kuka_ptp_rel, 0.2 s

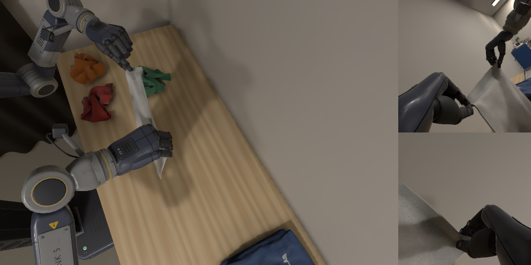R joints 43 80 -66 115 33 -77 55, 553 -121 484, 53 7 -84, 84 11 54, 0, tips 15 37 126, 22 51 126, 3 52 126, -12 47 121, -28 49 109. L joints 32 53 -20 86 90 -79 -42, 557 134 482, 32 -63 -70, -32 63 -71, 0, tips 16 -39 126, 16 -54 126, 7 -45 63, -10 -43 56, -22 -42 51. Torso joints 722. Base. Camera 514 -301 950, 27 32 -91, 88 -46 10

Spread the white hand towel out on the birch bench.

R: PTP_REL {A1 -0.14, A2 0.41, A3 0.21, A4 0.36, A5 0.32, A6 -0.71, A7 0.06}
L: PTP_REL {A1 0.36, A2 0.00, A3 0.07, A4 0.63, A5 0.01, A6 -0.35, A7 0.32}
SET_base({forward 36.2, left -11.2, turn_left 0.00})
